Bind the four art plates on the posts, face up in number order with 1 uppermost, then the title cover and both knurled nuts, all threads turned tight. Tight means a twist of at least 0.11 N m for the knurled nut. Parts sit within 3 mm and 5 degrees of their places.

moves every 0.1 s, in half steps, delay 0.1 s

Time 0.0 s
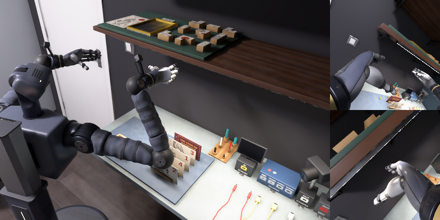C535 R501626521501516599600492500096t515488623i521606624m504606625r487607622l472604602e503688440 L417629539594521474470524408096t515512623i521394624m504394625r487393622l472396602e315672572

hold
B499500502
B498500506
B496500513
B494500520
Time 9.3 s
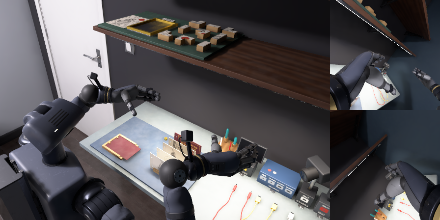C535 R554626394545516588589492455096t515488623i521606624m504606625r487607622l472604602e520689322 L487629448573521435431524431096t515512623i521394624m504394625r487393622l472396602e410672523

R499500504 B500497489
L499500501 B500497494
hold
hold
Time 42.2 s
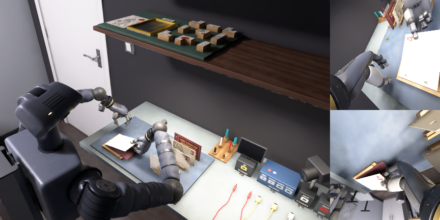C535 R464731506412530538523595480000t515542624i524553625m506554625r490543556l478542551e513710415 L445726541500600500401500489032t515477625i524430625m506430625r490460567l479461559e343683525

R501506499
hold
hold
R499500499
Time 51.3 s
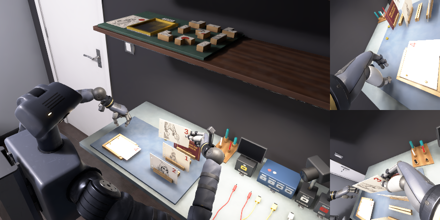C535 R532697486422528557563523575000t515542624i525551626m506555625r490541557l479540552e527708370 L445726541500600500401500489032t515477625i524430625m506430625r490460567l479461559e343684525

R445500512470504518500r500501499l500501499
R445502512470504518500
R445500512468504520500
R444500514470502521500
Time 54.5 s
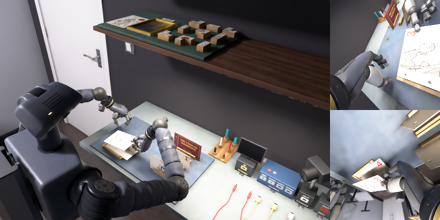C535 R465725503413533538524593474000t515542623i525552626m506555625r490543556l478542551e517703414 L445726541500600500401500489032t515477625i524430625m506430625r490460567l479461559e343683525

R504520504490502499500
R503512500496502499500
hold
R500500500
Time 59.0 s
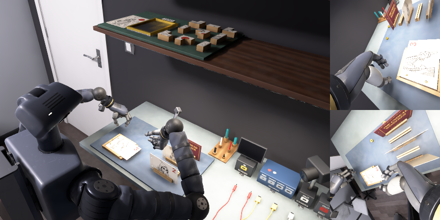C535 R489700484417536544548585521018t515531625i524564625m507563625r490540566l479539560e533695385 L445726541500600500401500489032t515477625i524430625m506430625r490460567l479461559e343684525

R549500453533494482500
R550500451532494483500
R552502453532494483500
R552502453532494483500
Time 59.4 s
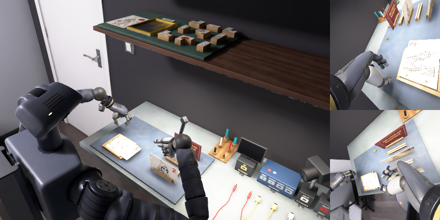C535 R500700473420535549557570543018t515531625i524564625m507563625r490540566l479539560e533697365 L445726541500600500401500489032t515477625i524430625m506430625r490460567l479461559e343684525

R552502453532492483500
R550502454532492483500
R550502454532494483500
R552502453533494484500
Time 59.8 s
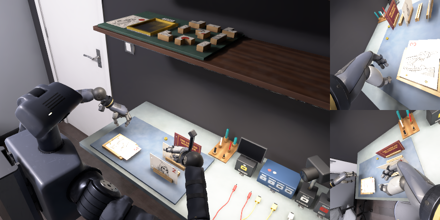C535 R511700463422533553562549561018t515531625i524564625m507563625r490540566l479539560e528695345 L445726541500600500401500489032t515477625i524430625m506430625r490460567l479461559e343684525

R552502453535494483500
R550504454533494482500
R548514457532492480500
R544526461530492482500
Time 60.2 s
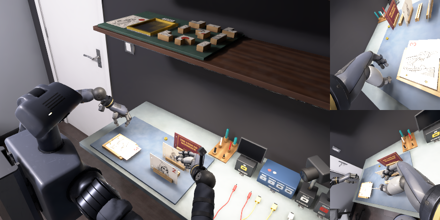C535 R523701453424529558564524573018t515531625i524564625m507563625r490540566l479539560e522693331 L445726541500600500401500489032t515477625i524430625m506430625r490460567l479461559e343684525

R531556472528494485500
R515582484522496488500e458578505
R496592499514498494500e462570514
R485588511
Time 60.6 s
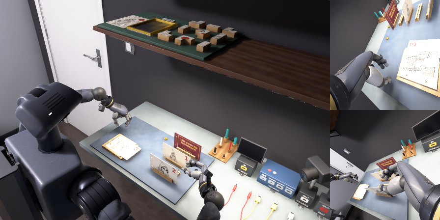C535 R530712447424526560563502578018t515531625i524564625m507563625r490540566l479539560e514705328 L445726541500600500401500489032t515477625i524430625m506430625r490460567l479461559e343684525

R482570513
R488544510
R493522505
hold
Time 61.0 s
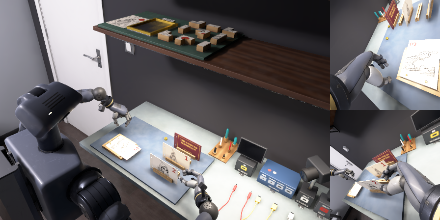C535 R527727449424525560562499578018t515531625i524564625m507563625r490540566l479539560e509715332 L445726541500600500401500489032t515477625i524430625m506430625r490460567l479461559e343683525

hold
hold
hold
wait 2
R490504507
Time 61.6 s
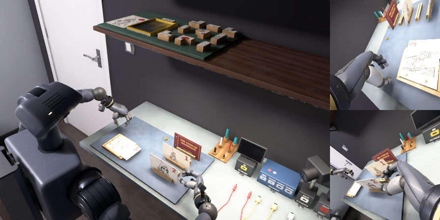C535 R527728449425526560562500578018t515531625i524564625m507563625r490540566l479539560e509715332 L445726541500600500401500489032t515477625i524430625m506430625r490460567l479461559e343683525

R478510515
R471512520
R471512520
R477510517
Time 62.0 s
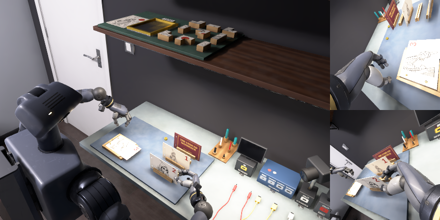C535 R522730453424525560562500578018t515531625i524564625m507563625r490540566l479539560e508717333 L445726541500600500401500489032t515477625i524430625m506430625r490460567l479461559e343683525

R481508512
R489504506
hold
hold
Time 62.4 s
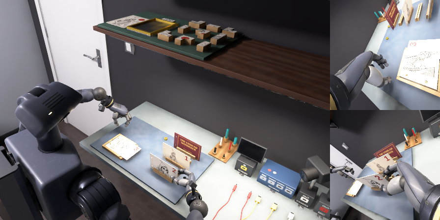C535 R519731455425525560562500578018t515531625i524564625m507563625r490540566l479539560e507718334 L445726541500600500401500489032t515477625i524430625m506430625r490460567l479461559e343683525

Rt500505500i500496500m500497501
Rt500506500i500495500m500496501
Ri500495500m500495500
Rt500505500i500495500m500494500
Rt500505500i500495500m500494500
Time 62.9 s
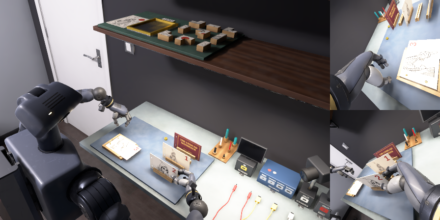C535 R519731455425525560562500578009t515536625i524559625m507560626r490540566l479539560e507718334 L445726541500600500401500489032t515477625i524430625m506430625r490460567l479461559e343683525

Rt500505500i500494500m500494500
Rt500505500m499500499
Rt500504498i499497499m499496498r500501499l500500499
Rt501510495i498495497m499493496r500500498l500500498
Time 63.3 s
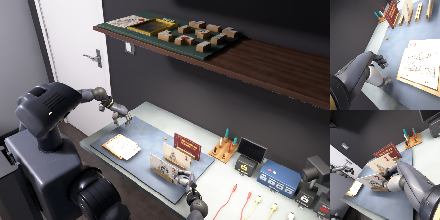C535 R519731455425526561563499578000t515541625i525555626m507556626r490540566l479539560e507718334 L445726541500600500401500489032t515477625i524430625m506430625r490460567l479461559e343683525

Rt502516492i497491495m499489495r500500497l500500497
Rt502516493r500500497
Ri498491496r500500497l501501497
Rr500500497
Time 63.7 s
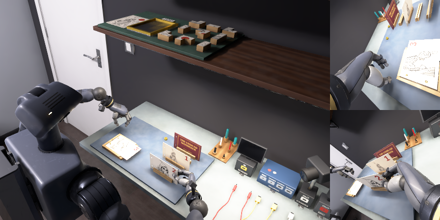C535 R519731455425526560562499578000t515543623i523554625m506555625r490540563l479539557e507718334 L445726541500600500401500489032t515477625i524430625m506430625r490460567l479461559e343683525

R500496497r500500497l501501498
R500482497r500500497l500500498
R500460497
R501430499m500490495r500501497l500500498
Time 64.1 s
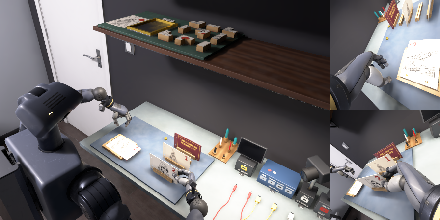C535 R518729455424526560562500578000t514543623i524554625m505555625r491540559l479540554e508718334 L445726541500600500401500489032t515477625i524430625m506430625r490460567l479461559e343683525

R500412497e538444486
R499402501499500501500
R497400506496500504500r499501499l500501499
R485414516488500508500
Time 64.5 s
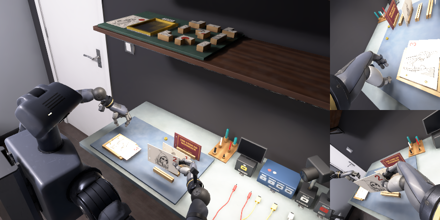C535 R519710455424526560562501578000t515543623i524554625m506554625r491541557l479540552e515707331 L445726541500600500401500489032t515477625i524430625m506430625r490460567l479461559e343684525

R471436525479502514500
R466462531472504518500r500502499l500501499
R466482534470504521500
R465492535470504521500
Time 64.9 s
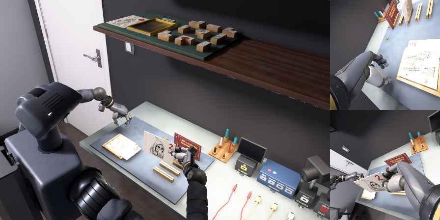C535 R512698460423528557563520575000t515543623i524554625m506554625r490542556l478542551e524694334 L445726541500600500401500489032t515477625i524430625m506430625r490460567l479461559e343684525

R465498535471504520500
R465500535470504518500
R465500535468504520500
R465500535468504520500
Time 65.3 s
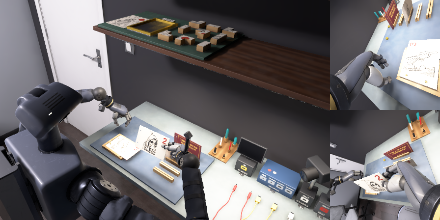C535 R505698468420529553560545566000t515543623i524554625m506554625r490543556l478542551e529695346 L445726541500600500401500489032t515477625i524430625m506430625r490460567l479461559e343684525

R463502534470504518500
R463502534470504518500
R463500534470504518500
R465500535471504520500
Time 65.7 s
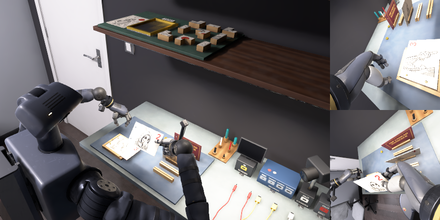C535 R497698475417529548553567551000t515543623i524554625m506554625r490543556l478542551e533696362 L445726541500600500401500489032t515477625i524430625m506430625r490460567l479461559e343684525

R462500536471504520500
R462502536470504518500
R465502535470504518500t501515494i498492497
R465500535471504520500
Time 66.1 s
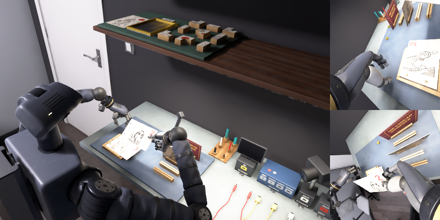C535 R488698483415527545544584533000t515543623i524554625m506554625r490543556l478542551e533695378 L445726541500600500401500489032t515477625i524430625m506430625r490460567l479461559e343684525

R463502534470504518500
R463504534470504518500
R462508536470504518500
R460516537470504518500
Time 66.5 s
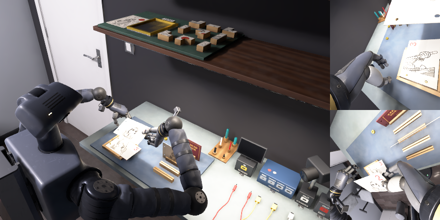C535 R480699491412525541532594511000t515543623i523554625m506554625r490543556l478542551e532694393 L445726541500600500401500489032t515477625i524430625m506430625r490460567l479461559e343684525

R458526537469504515500
R455548537472504512500
R455568534475504507500e472512548
R463580526482504499500
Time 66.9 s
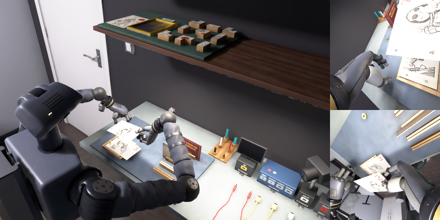C535 R471707499411524538521597488000t515543623i523554625m506554625r490543556l478542551e526694407 L445726541500600500401500489032t515477625i524430625m506430625r490460567l479461559e343684525

R472578518491504495500
R481562509496502496500
R487540505497500497500
R494518503
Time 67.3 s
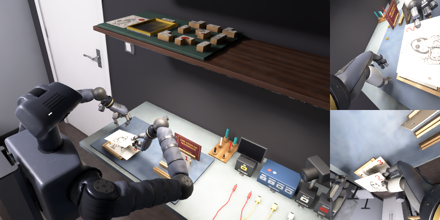C535 R465722502412529538523595481000t515543623i523554625m506554625r490543556l478542551e521699412 L445726541500600500401500489032t515477625i524430625m506430625r490460567l479461559e343684525

R497506500500500497500
hold
R501498499
hold
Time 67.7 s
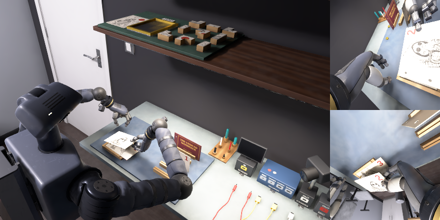C535 R465724503412530538524595481000t515543623i523554625m506554625r490543556l478542551e521699413 L445726541500600500401500489032t515477625i524430625m506430625r490460567l479461559e343684525

hold
hold
R500512506500500497500
R500526511500502494500
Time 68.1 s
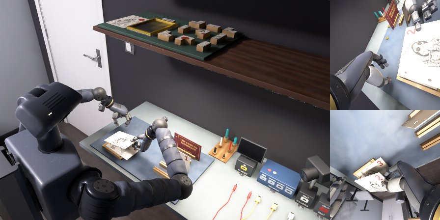C535 R465724503413530538525595481000t515543623i523554625m506554625r490543556l478542551e521699413 L445726541500600500401500489032t515477625i524430625m506430625r490460567l479461559e343684525

R499526510498502496500
R500518506500500497500t500515494
R500510503
R500504500
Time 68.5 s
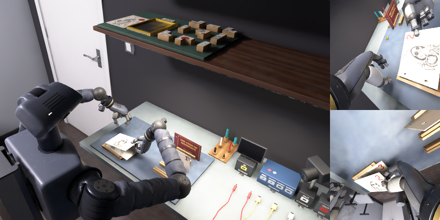C535 R465729505414533538527594480000t514543623i523554625m506554625r490543556l478542551e519700414 L445726541500600500401500489032t515477625i524430625m506430625r490460567l479461559e343684525

hold
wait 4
R499502499
R499506499
R500510500
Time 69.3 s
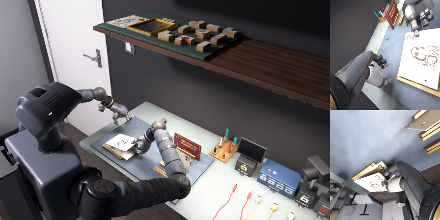C535 R465729505414533538528594481000t514543623i523554625m506554625r490543556l478542551e519701414 L445726541500600500401500489032t515477625i524430625m506430625r490460567l479461559e343684525

R501510499
R500510500
R500510500
hold
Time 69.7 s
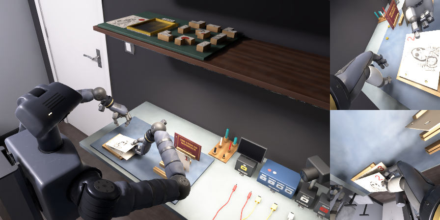C535 R465732504414533538528594480000t514543623i523554625m506554625r490543556l478542551e519702414 L445726541500600500401500489032t515477625i524430625m506430625r490460567l479461559e343684525

hold
hold
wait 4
R500502500494500492500t500508497i499496499m500495498
R500504500487500485500t500501500i500499500m500499500
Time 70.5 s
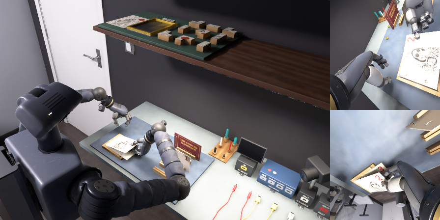C535 R465732504414533538528594480000t514543623i523554625m506554625r490543556l478542551e519702414 L445726541500600500401500489032t515477625i524430625m506430625r490460567l479461559e343684525

R500504497484500479500t500498500i500502500m500501500
R503506497482500478500t500497500i500503500m500503500
R508506494481500477500t500497499i500504499m500504499
R514508488481500477500t500497500i500503500
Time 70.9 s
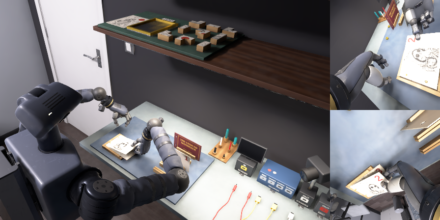C535 R465734504419549534540587470001t514540624i523556625m506556626r490543556l478542551e518697419 L445726541500600500401500489032t515477625i524430625m506430625r490460567l479461559e343684525

R521508484485500481500
R522504482491500489500t500495500i500503500m500504500r500499501l500499501
R516484485500500500500t500494500i500504500m500504500r500499502l500500503e515488487
R510456493506498508500t501494500r500498506l500499504e518484484
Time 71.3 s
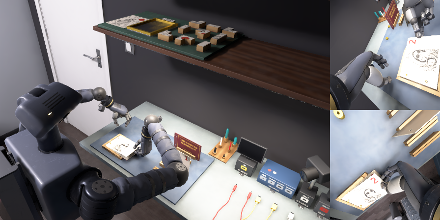C535 R469736501427563528551577461008t514537623i523559625m507560625r490543556l478542551e517693422 L445726541500600500401500489032t515477625i524430625m506430625r490460567l479461559e343684525

R503428497511498515500t501496501r500499504l501498506e518484484
R497408500515500522500r500497504e519482482
R497400503518498525500r500498503l500499502
R504400501521498522500r500499503l500500502
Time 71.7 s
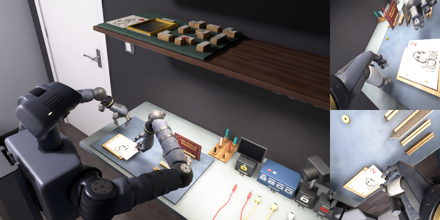C535 R470722500421552532543584467017t515531624i523563625m507563625r490541561l479540557e521689418 L445726541500600500401500489032t515477625i524430625m506430625r490460567l479461559e343683525

R521414492526496513500
R539432481533494506500r500500502
R551458474535492497500r500501502
R560482471534492490500l501499501
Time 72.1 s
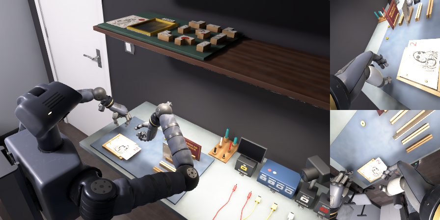C535 R474702499415537538534593486017t515531624i523563625m507563625r490539564l478540559e527687411 L445726541500600500401500489032t515477625i524430625m506430625r490460567l479461559e343683525

R562494471532492486500
R564500469532494483500
R562502468532494483500
R562502468532494483500
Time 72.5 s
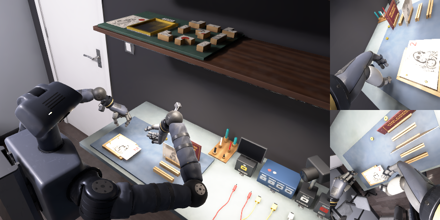C535 R488700493416535542544589511017t515531624i523563625m507563625r490540566l479539560e532689396 L445726541500600500401500489032t515477625i524430625m506430625r490460567l479461559e343683525

R564500469532494483500
R564500469532494483500
R562500471532494483500e504506425
R561502469532494483500
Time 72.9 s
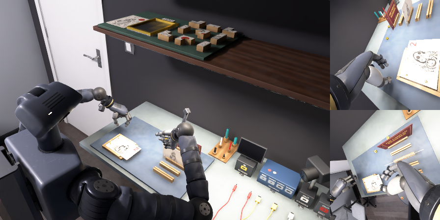C535 R502700486419535547553577534017t515531624i523563625m507563625r490540566l479539560e534693379 L445726541500600500401500489032t515477625i524430625m506430625r490460567l479461559e343683525

R562502468532494483500
R564502469532494483500
R564502469532494483500
R562502471532494483500
